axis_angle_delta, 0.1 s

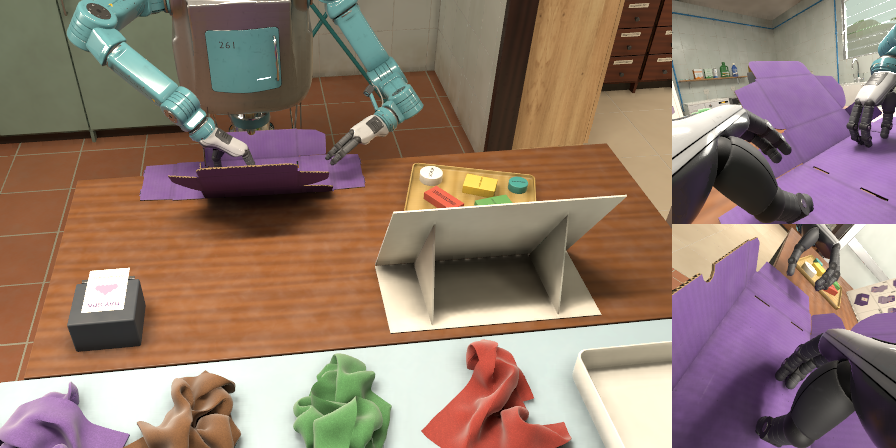R 540 -42 857, 0 1 -100, 29 96 1, 45, tips 15 16 124, 22 75 125, 4 76 125. L 540 204 898, 1 -72 -69, -85 36 -39, 50, tips 15 -14 124, 21 -79 125, 4 -80 125. Base. Camera 1976 26 1866, -77 10 -63, 13 99 0

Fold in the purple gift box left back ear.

right position: -0.1 -0.2 -1.3; rotation: -0.66 0.73 0.19 0.5; gripper: 4.6; thumb: 0.0 0.1 0.0; index: 0.0 0.2 0.0; middle: 0.0 0.1 0.0
left position: 0.9 1.3 -0.2; rotation: -0.53 0.48 0.70 9.4; gripper: 5.0; thumb: -0.1 0.1 0.0; index: 0.0 0.0 0.0; middle: 0.0 -0.1 0.0
base: 0.0 0.0 0.0
